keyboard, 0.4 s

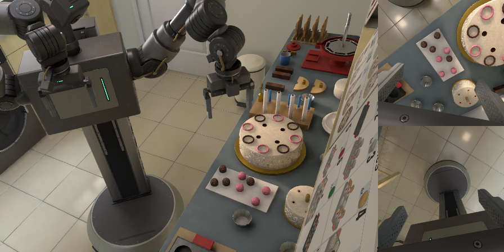R -396 557 749, 0 100 0, -97 0 -24, 110. L 54 608 747, 0 100 0, 97 0 24, 110. Base. Camera 1758, -7 66 75, 99 10 0

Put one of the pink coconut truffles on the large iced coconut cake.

R> d1 L> d1 f1 w2 B 0 0 -1.1
